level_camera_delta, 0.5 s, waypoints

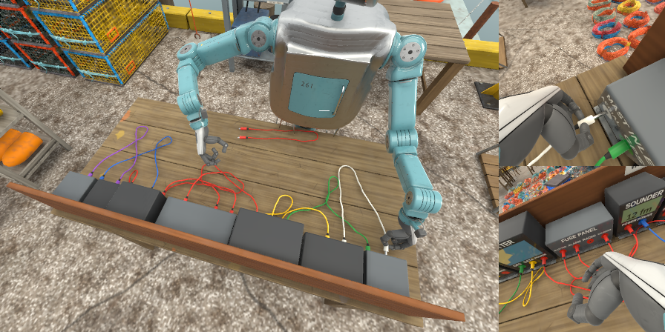R -114 690 455, 80 56 -21, -56 56 -61, 15, tips 17 26 106, 17 68 107, 7 44 74. L 446 812 157, -60 76 -25, -80 -56 23, 2, tips 18 -34 107, 18 -57 109, 6 -45 62. Base. Camera 1672, -2 86 51, 100 3 0

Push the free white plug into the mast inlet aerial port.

R500500500t500500500i500501500m500500500 L499500493500500500498t501488493i503512493m500500500
